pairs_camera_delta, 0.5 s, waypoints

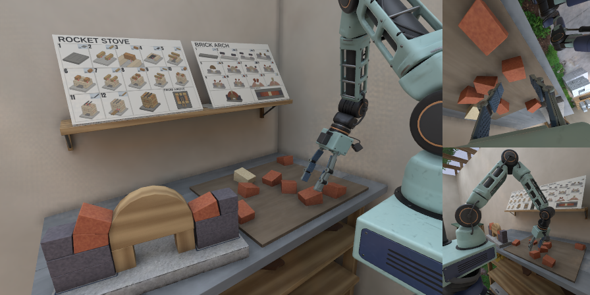R 319 116 815, -41 90 18, 18 27 -95, 71. Base. Camera 1222, -5 -96 -27

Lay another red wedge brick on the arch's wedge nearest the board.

position x=-1 y=+39 z=+10 rotation rx=+0.1 ry=+0.2 rz=-0.7 | base forward=+0 left=+0 turn_left=+0.0
